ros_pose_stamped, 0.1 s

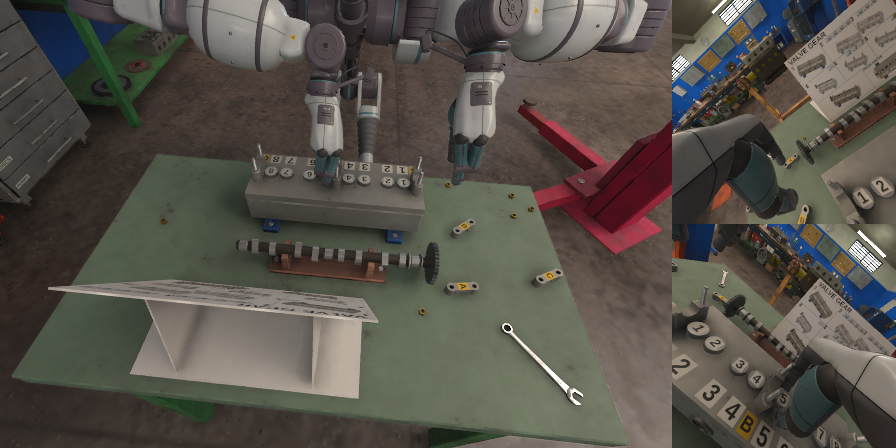R 614 -21 125, 0 -9 -100, 99 11 -1, 13, tips 22 34 153, 23 80 154, 9 56 79. L 668 245 222, 0 10 -100, -100 1 0, 25, tips 22 -26 153, 22 -90 155, 8 -54 93. Base. Camera 1171 38 651, -61 -3 -79, -9 100 3
right_pose: {position: {x: 0.6145, y: -0.0210, z: 0.1249}, orientation: {x: 0.667, y: 0.744, z: -0.034, w: 0.030}}
right_gripper: {position: 0.0133}
right_thumb: {thumb_x: 0.0224, thumb_y: 0.0343, thumb_z: 0.1531}
right_index: {index_x: 0.0233, index_y: 0.0804, index_z: 0.1542}
right_middle: {middle_x: 0.0088, middle_y: 0.0556, middle_z: 0.0785}
left_pose: {position: {x: 0.6679, y: 0.2445, z: 0.2225}, orientation: {x: -0.704, y: 0.709, z: 0.035, w: 0.035}}
left_gripper: {position: 0.0254}
left_thumb: {thumb_x: 0.0215, thumb_y: -0.0259, thumb_z: 0.1531}
left_index: {index_x: 0.0219, index_y: -0.0897, index_z: 0.1548}
left_middle: {middle_x: 0.0081, middle_y: -0.0538, middle_z: 0.0925}
base: {forward: 0.0000, left: 0.0000, turn_left: 0.000}

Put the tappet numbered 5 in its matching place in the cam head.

right_pose: {position: {x: 0.6143, y: -0.0211, z: 0.1242}, orientation: {x: 0.667, y: 0.744, z: -0.035, w: 0.030}}
right_gripper: {position: 0.0000}
right_thumb: {thumb_x: 0.0224, thumb_y: 0.0373, thumb_z: 0.1526}
right_index: {index_x: 0.0233, index_y: 0.0779, index_z: 0.1542}
right_middle: {middle_x: 0.0088, middle_y: 0.0556, middle_z: 0.0784}
left_pose: {position: {x: 0.6682, y: 0.2446, z: 0.2223}, orientation: {x: -0.704, y: 0.709, z: 0.035, w: 0.035}}
left_gripper: {position: 0.0253}
left_thumb: {thumb_x: 0.0217, thumb_y: -0.0262, thumb_z: 0.1530}
left_index: {index_x: 0.0221, index_y: -0.0902, index_z: 0.1547}
left_middle: {middle_x: 0.0080, middle_y: -0.0539, middle_z: 0.0928}
